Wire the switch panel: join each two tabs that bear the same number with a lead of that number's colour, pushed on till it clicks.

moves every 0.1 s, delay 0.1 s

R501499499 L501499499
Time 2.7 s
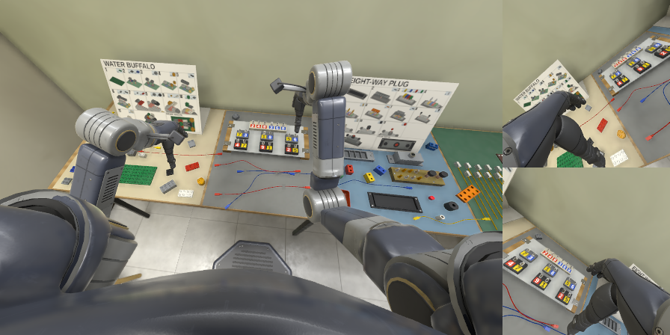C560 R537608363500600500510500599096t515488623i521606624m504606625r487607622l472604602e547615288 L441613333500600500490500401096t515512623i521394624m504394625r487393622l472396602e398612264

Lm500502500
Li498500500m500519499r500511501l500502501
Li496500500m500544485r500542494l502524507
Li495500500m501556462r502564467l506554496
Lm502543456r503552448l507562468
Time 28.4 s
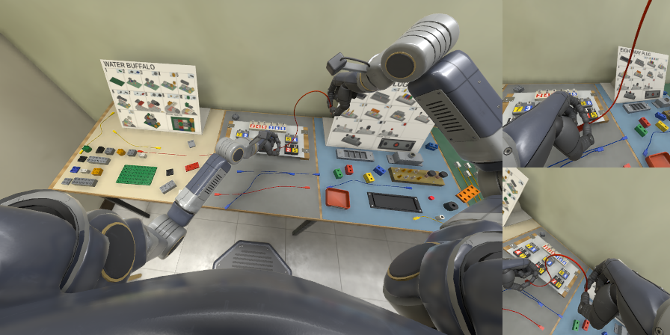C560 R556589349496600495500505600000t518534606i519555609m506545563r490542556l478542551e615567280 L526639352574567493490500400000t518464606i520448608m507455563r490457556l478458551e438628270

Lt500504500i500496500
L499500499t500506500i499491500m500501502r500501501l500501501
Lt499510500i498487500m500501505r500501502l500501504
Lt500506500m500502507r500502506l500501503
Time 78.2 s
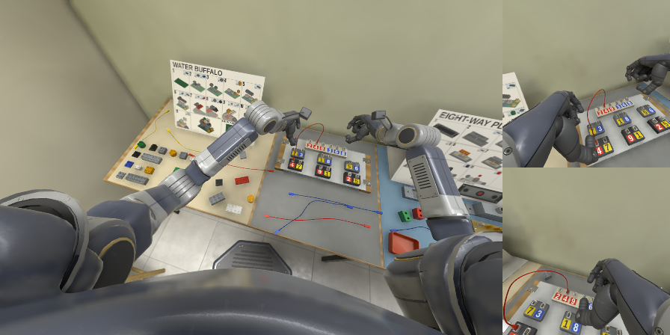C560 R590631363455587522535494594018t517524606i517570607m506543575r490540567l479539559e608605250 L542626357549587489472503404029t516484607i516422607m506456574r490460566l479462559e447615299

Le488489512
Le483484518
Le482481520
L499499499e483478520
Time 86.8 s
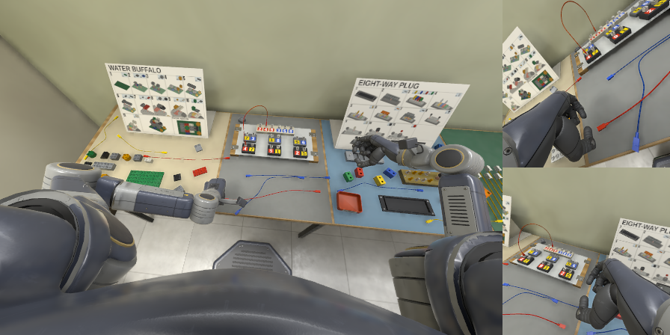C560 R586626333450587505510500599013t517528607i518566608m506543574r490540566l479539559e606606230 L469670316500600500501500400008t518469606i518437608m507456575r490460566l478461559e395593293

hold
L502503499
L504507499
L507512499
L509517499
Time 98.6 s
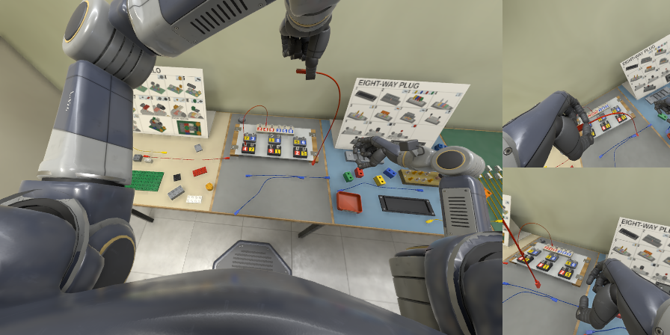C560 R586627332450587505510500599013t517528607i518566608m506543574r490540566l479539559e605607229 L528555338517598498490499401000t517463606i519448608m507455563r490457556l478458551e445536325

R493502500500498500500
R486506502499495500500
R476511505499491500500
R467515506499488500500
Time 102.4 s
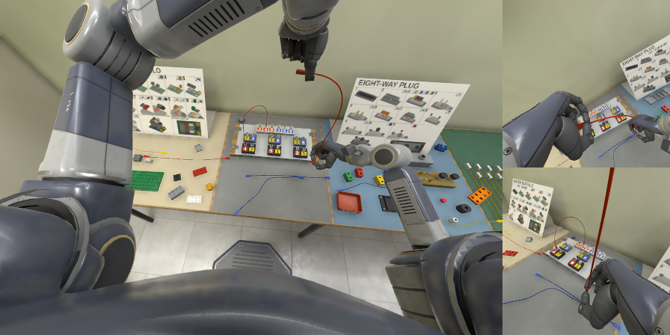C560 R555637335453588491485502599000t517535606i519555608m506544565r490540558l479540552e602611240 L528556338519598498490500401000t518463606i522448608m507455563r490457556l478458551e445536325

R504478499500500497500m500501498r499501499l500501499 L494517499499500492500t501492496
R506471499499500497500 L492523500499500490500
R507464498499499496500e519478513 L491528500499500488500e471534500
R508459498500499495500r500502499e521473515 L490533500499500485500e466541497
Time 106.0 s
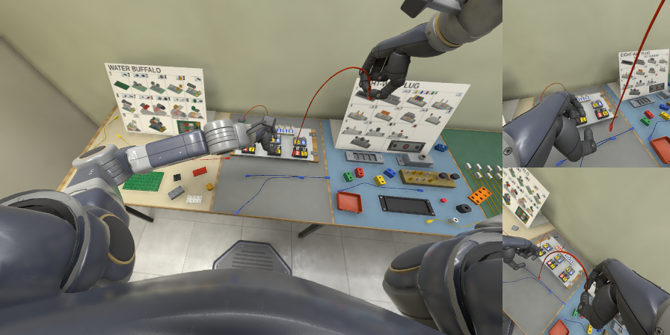C560 R563565334498599485487514598000t518534607i519555608m506545563r490543556l478542551e620549272 L516615340558581494489501401012t517473607i517434607m506457574r490460566l479460559e407592305

L480499500500500508500
L485499500501501506500
L491500500501501504500e495491501
L496500500500500502500
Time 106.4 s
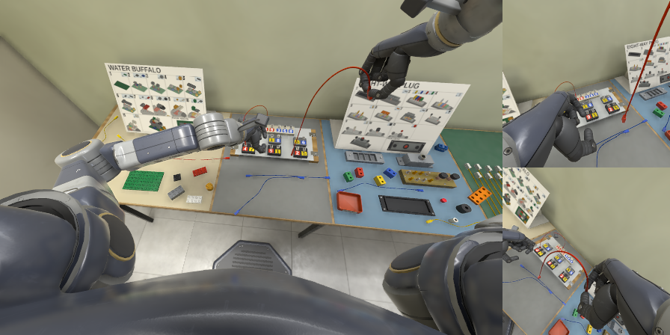C560 R563565334498599485487514598000t518534607i519555608m506545563r490543556l478542551e620549272 L510615340551586495489500401012t517473607i517434607m506457574r490460566l479460559e404589305

hold
L499499499
hold
hold
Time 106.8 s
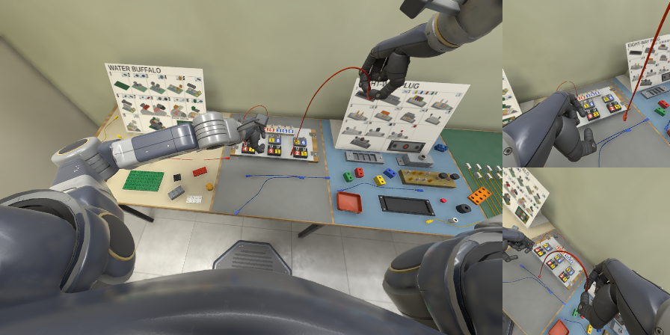C560 R563565334498599485487514598000t518534607i519555608m506545563r490543556l478542551e620549272 L509615340550586494489500401012t517473607i517434607m506457574r490460566l479460559e404587305

hold
hold
L504503500500502500500
L510506500500505500500
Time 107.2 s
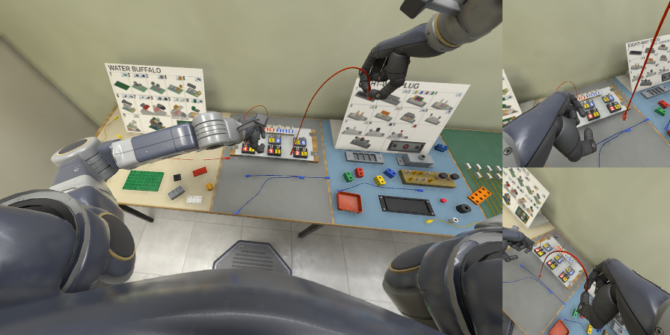C560 R563565334498599485487514598000t518534607i519555608m506545563r490543556l478542551e620549272 L509615340550586494489500401012t517473607i517434607m506457574r490460566l479460559e404587305

L517511501500509500500
L523514502500512500500
L527516502500513500500e516496514
L528515501500513500500
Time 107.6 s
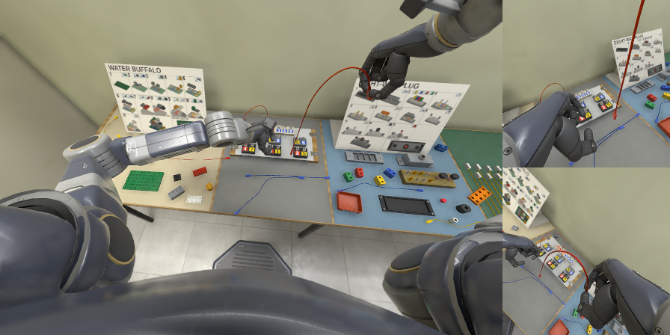C560 R563565334498599485487514598000t518534607i519555608m506545563r490543556l478542551e620549272 L518621341548587487474500403012t517473607i517434607m506457574r490460566l479460559e408588308

L527511498500510500500
L526506494500506500500
L522503492
L517500492
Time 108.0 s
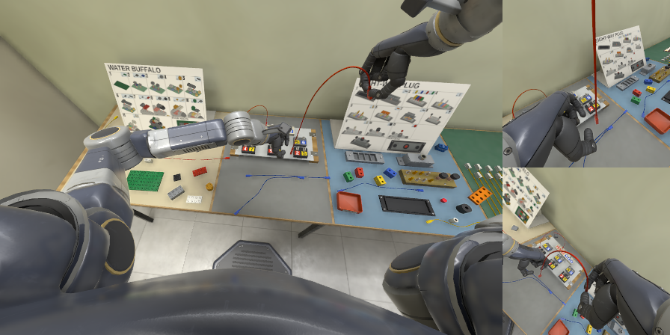C560 R563565334498599485487514598000t518534607i519555608m506545563r490543556l478542551e619549272 L531625339546587480462499408012t517473607i517434607m506457574r490460566l479460559e419587314

L511499494
L506499496e506498503
hold
hold
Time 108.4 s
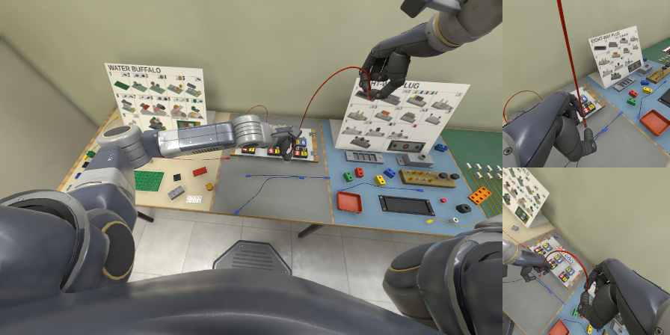C560 R563565334498599485487514598000t518534607i519555608m506545563r490543556l478542551e619549272 L534625338546587480462499408012t517473607i517434607m506457574r490460566l479460559e422588316

hold
hold
L500499500501499500500
L500499501501498500500
L499499501501498500500
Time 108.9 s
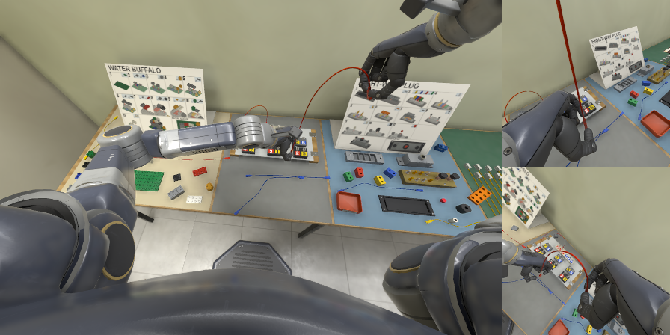C560 R563565334498599485487514598000t518534607i519555608m506545563r490543556l478542551e620549272 L534625338546587481463500407012t517473607i517434607m506457574r490460566l479460559e422588316

L499499501501498501500
hold
hold
hold
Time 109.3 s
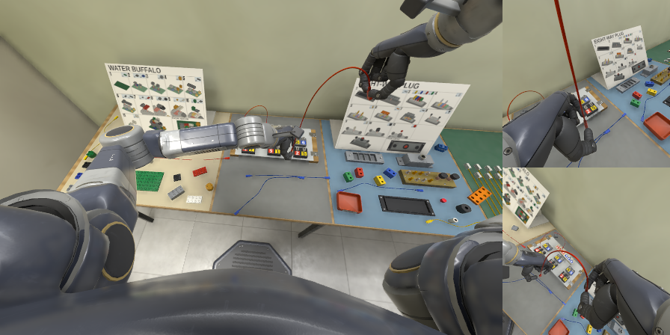C560 R563565334498599485487514598000t518534607i519555608m506545563r490543556l478542551e620549272 L534625339545587483465500406012t517473607i517434607m506457574r490460566l479460559e423588316

Lt500495500i500505500
hold
hold
Rt500507498 Li500505500
Lt500499500i500505500
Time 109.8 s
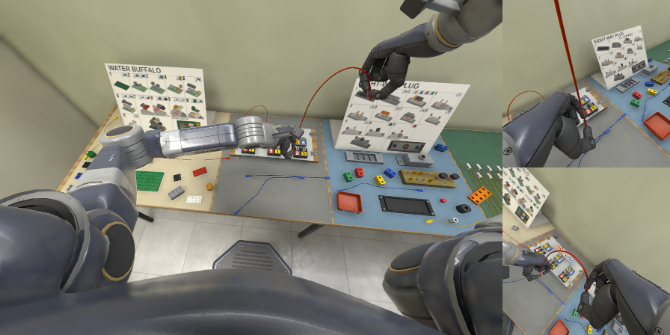C560 R563565334498599485487514598000t518534607i519555608m506545563r490543556l478542551e620549272 L534625339545587483465500406006t517468607i518438608m506457574r490460566l479460559e423588316

Lt500499500
Lt500497500i500505500
Lt500497500i500505500
Lt501496500i501505500
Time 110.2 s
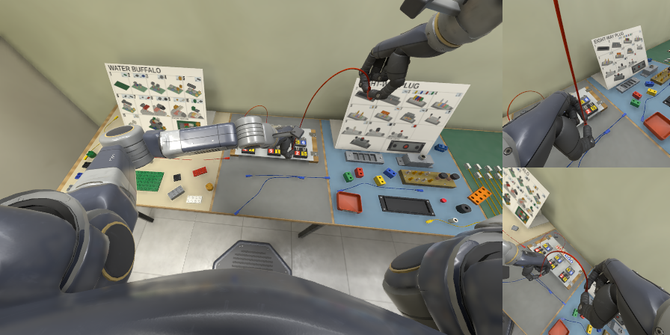C560 R563565334498599485487514598000t518534607i519555608m506545563r490543556l478542551e620549272 L534625339545587483465500406001t517466607i518443608m506457574r490460566l479460559e423588316

Lt500500499i500501499
Lt501498497i501503497m500500499r500500499l500500499
Lt501497497i501504496m500500497r500500497l500500497
hold
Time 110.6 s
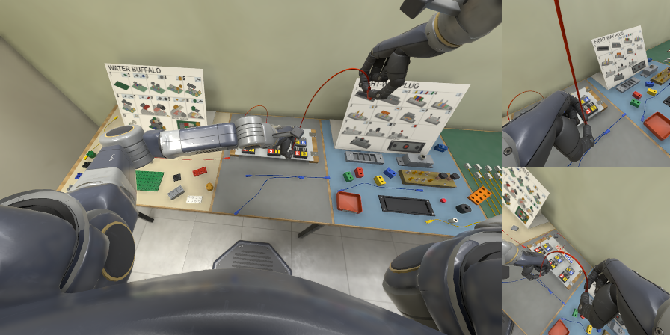C560 R563565334498599485487514598000t518534607i519555608m506545563r490543556l478542551e620549272 L534625339545587483465500406000t518466606i519444608m506457573r490460565l479460559e423588316

Lt500496499i501505498m500500497r500500497
Lm500500497r500500497l501499498
Lm500500497l501499498
Lm500500497r500500497l501499498
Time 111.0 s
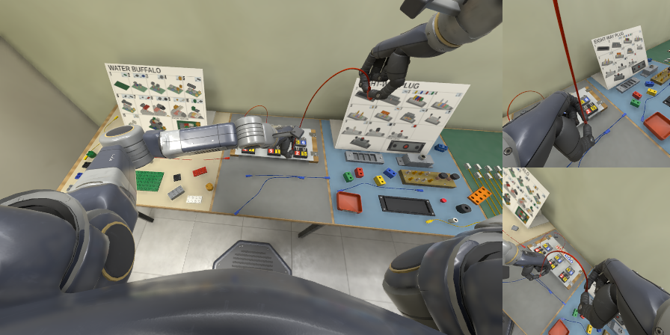C560 R563565334498599485487514598000t518534607i519555608m506545563r490543556l478542551e620549272 L534625339545587483465500406000t518465606i519445608m506456569r490460561l479460555e423588316

R499502501500500501500 L498500501t500495498m500500497r500500497l500500498
R498506505501501502500 L497500504500499500500
R497513511502502503500 L495500509500497500500m500500497r500499497l500500498
R495521517503502505500 L492499514500496500500
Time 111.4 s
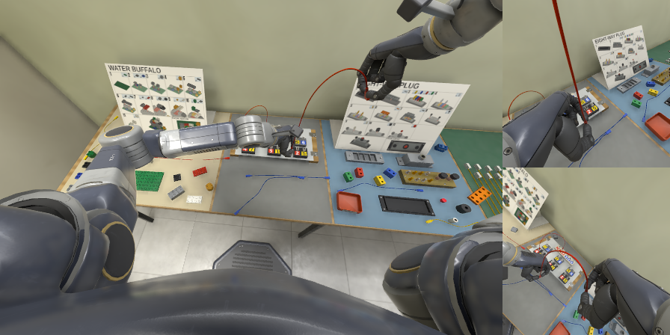C560 R563567336495599486488513598000t518534607i519555608m506545563r490543556l478542551e620551272 L534625340546587484466500406000t518465606i519445608m506456566r490460559l479460553e423588316

R494529523503503507500 L490500519500496500500
R494535528504504508500e497529504 L488500523501495501500m500499498r499499499l500499499e496495501
R493538530505505508500e496531503 L486500526501494501500e496493502
R493539530505505508500e494533503 L486499526500494501500
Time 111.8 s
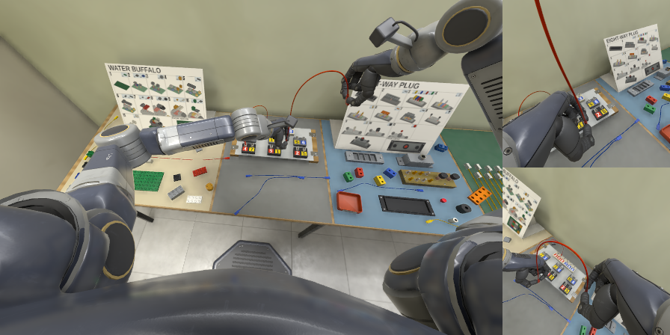C560 R560583349483598492493507600000t518534607i519555608m506545563r490543556l478542551e618565274 L529626351546588488474500403000t518465606i519445608m506456563r490459557l478459552e420586316

R493539530505505509500e492534503 L487499525500494501500r500498499
R493539531505505509500e490533503 L487499525501494501500
R493539531505505509500e488532504 L487499526501494500500
R494539531506505509500e486531504 L487499526501494500500
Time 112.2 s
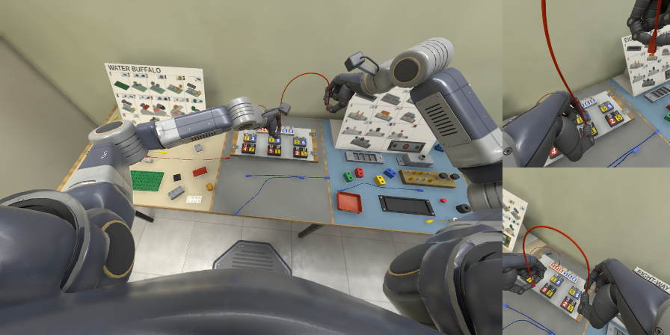C560 R557598362471596499498501600000t518534607i519555608m506545563r490543556l478542551e615576275 L524626362546589492481500402000t518465606i519445608m506455563r490457556l478458551e420585316

R494539531506505508500 L487500526500494501500
R494539531505506508500 L487500525500494501500
R493537529505505508500 L488500523501494501500
R494532525504504507500 L490499521501495501500
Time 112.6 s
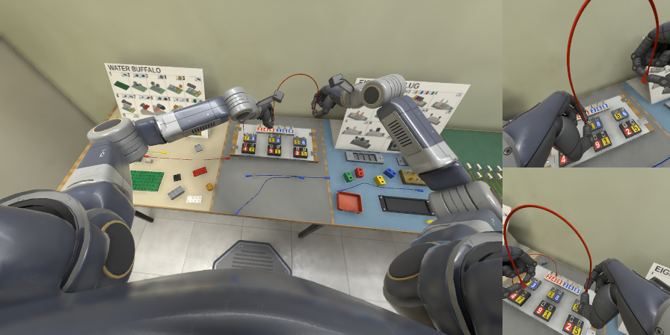C560 R554615376459591508506494600000t518534607i519555608m506545563r490543556l478542551e609589277 L519626374545589496491500400000t518465606i519445608m506455563r490457556l478458551e420583317

R496524519503504506500 L492499516500496500500
R498516513503503504500e492507504 L494499510500497500500
R499509507502502502500 L496499505
R499503502
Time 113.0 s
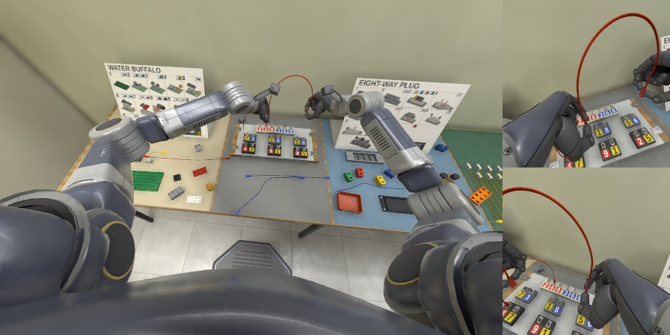C560 R553625384453587514511491599000t518534607i519555608m506545563r490543556l478542551e603596278 L516626380545589499496500400000t518465606i519445608m506455563r490457556l478458551e421583317

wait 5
L500499499
hold
hold
hold
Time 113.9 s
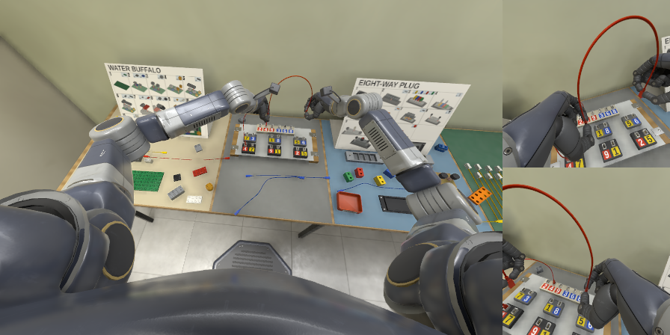C560 R553626385453587514512490599000t518534607i519555608m506545563r490543556l478542551e603596279 L516626381545589499496501400000t518465606i519445608m506455563r490457556l478458551e421583317

B502503500
B509512500
B519524499
B528534499
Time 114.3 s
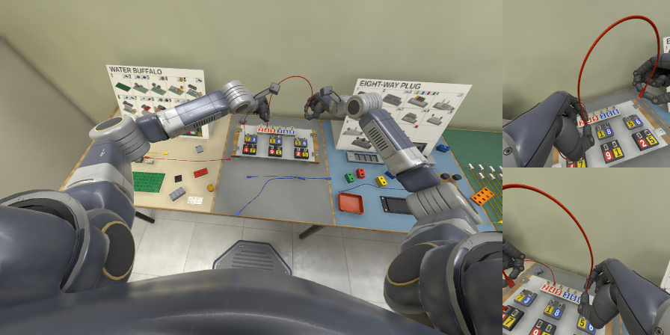C560 R552625385452587515512490599000t518534607i519555608m506545563r490543556l478542551e602596279 L515625381544590499496501400000t518465606i519445608m506455563r490457556l478458551e421583318

B533541499
B534543499
B532541498
B527535499
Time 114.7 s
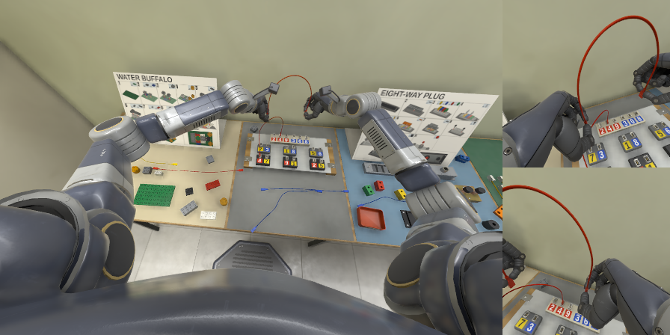C560 R553626385453587514512491599000t518534607i519555608m506545563r490543556l478542551e606596276 L516626381545589498496500400000t518465606i519445608m506455563r490457556l478458551e424583314

L504497494 B520525499
B510512500
hold
hold
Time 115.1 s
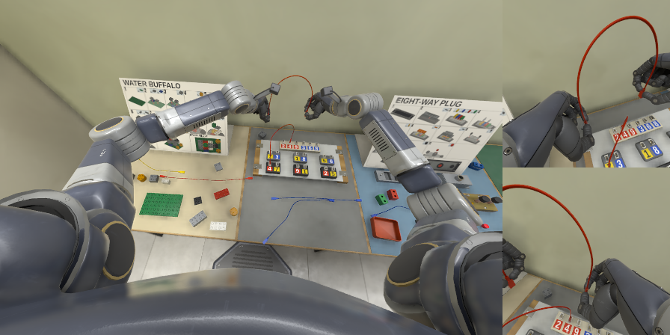C560 R553626384453587514512491599000t518534607i519555608m506545563r490543556l478542551e605596277 L517626380545589499496500400000t518465606i519445608m506455563r490457556l478458551e423583316

hold
hold
hold
hold
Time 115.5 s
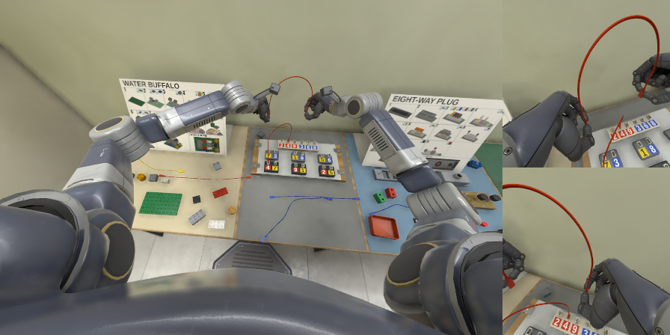C560 R553626385452587514512490599000t518534607i519555608m506545563r490543556l478542551e603596279 L516626381545589499496501400000t518465606i519445608m506455563r490457556l478458551e421583318

hold
hold
hold
hold
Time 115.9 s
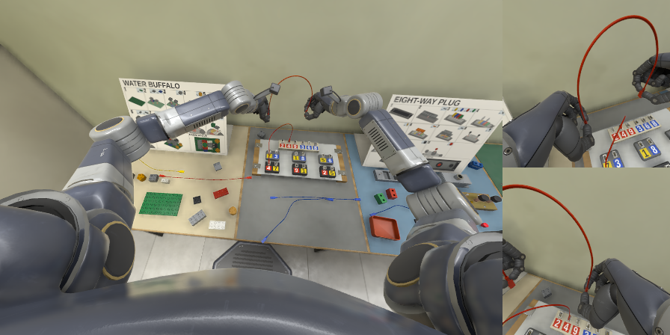C560 R553626385453587514512490599000t518534607i519555608m506545563r490543556l478542551e603596279 L516626380545589499496501400000t518465606i519445608m506455563r490457556l478458551e421583317

hold
R499500500
R499505499t500508496 Lt501494497i501507495
R499511498i501492494 L499500499t501493497i501508495
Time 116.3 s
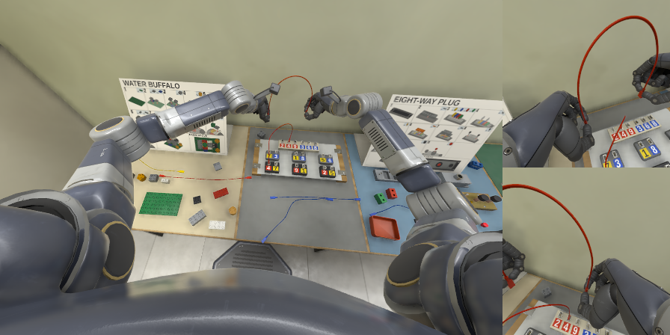C560 R553626385453587514512490599000t518534607i519555608m506545563r490543556l478542551e603596279 L516626381545589499496501400000t518465606i519445608m506455563r490457556l478458551e421583317

R499520498 L499503499t501492497i501509495
R499527499 L498508499
R499533499 L498514499
R499535499e492511498 L499519499
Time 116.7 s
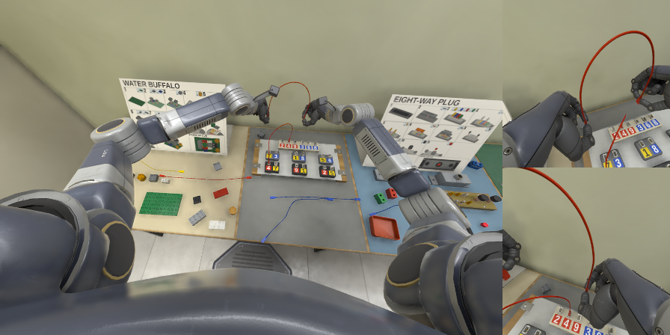C560 R552636385453587514512490599000t518534607i519555608m506545563r490543556l478542551e601600277 L515628381545589499496501400000t518465607i519445608m506455563r490457556l478458551e421584317

R499535499e492509499 L500523499
R499534499e490509499 L500526498
R499533498e489509500 L499528498
R500533498e489509501 L499527499
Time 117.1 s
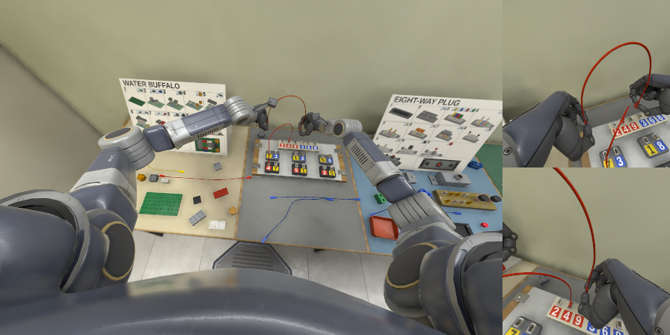C560 R552652385452587514512490599000t517534607i519555608m506545563r490543556l478542551e597605276 L515639381545589499496500400000t518465607i519445608m506455563r490457556l478458551e422589315

R500530499e490508502 L500524499
R500524499e491506503 L500520499
R499517499e493504503 L499514499
R499510499e495502503 L499508499
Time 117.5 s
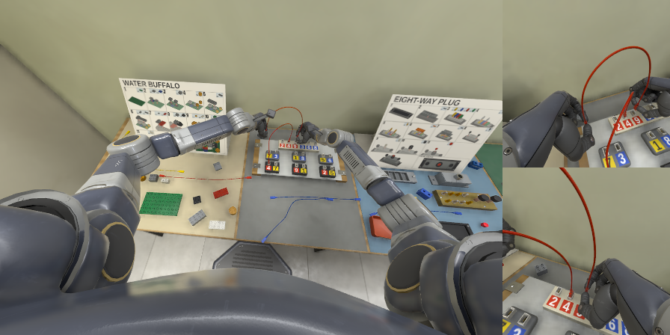C560 R552664384452587514512490599000t517534607i519555608m506545563r490543556l478542551e593608276 L516649381545589499496501400000t518465607i519445608m506455563r490457556l478458551e424594313

R499504499 L499504498
hold
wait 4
L499499500
hold
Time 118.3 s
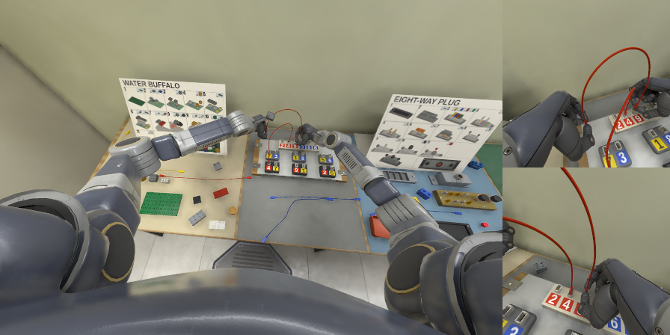C560 R552666385453587514512490599000t517534607i519555608m506545563r490543556l478542551e592609277 L515651381545589499496501400000t518465607i519445608m506455563r490457556l478458551e425595312

hold
L500499499
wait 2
R499501499498500499500
R499503500497499498500
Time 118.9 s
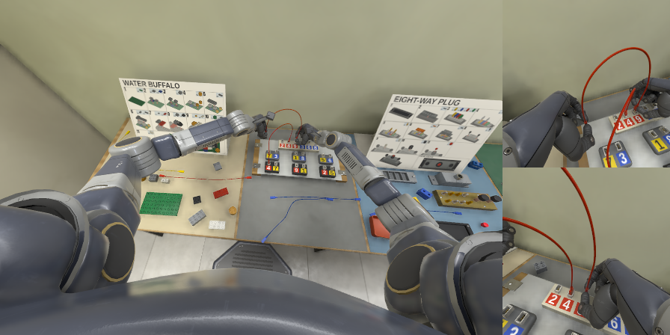C560 R552666385453587514512490599000t517534607i519555608m506545563r490543556l478542551e592609277 L515651381545589499496501400000t518465607i519445608m506455563r490457556l478458551e425595313

R499503500
R500502499499500499500
R499502498
R499502498
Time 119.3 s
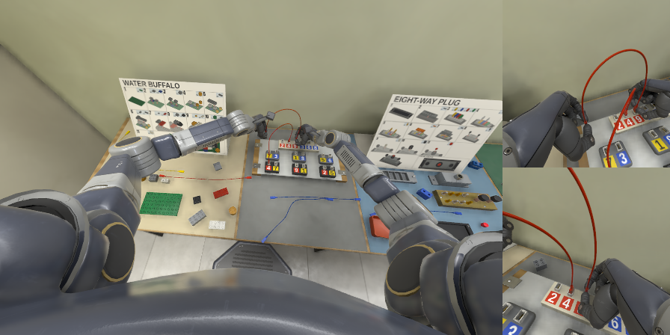C560 R552668385454588511511493599000t518534607i519555608m506545563r490543556l478542551e591608278 L515651381545589499496501400000t518465607i519445608m506455563r490457556l478458551e425595313

hold
hold
hold
hold
R500500499
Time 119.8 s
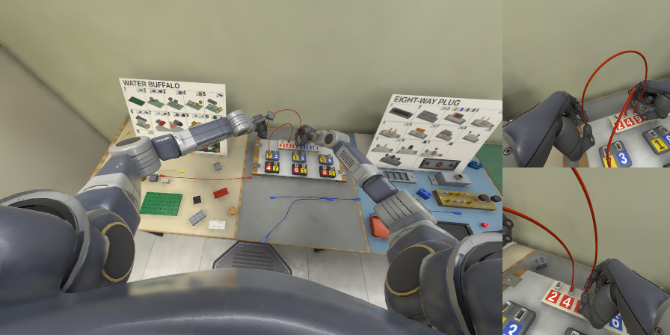C560 R552669385454588511511493599000t518534607i519555608m506545563r490543556l478542551e591608279 L515651381545589499496501400000t518465607i519445608m506455563r490457556l478458551e425595313

hold
hold
R500503498t500510495i502490493
R500506498t501515492i503485490
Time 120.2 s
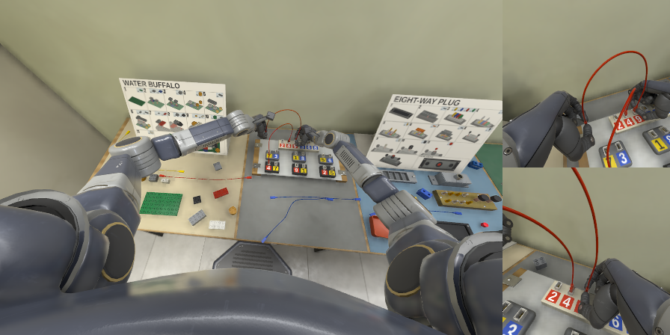C560 R552669385454588511511493599000t518534607i519555608m506545563r490543556l478542551e591608279 L515651381545589499496501400000t518465607i519445608m506455563r490457556l478458551e425595313

R500508497t501516491i503484489
R499510497
R499513496
R499514495
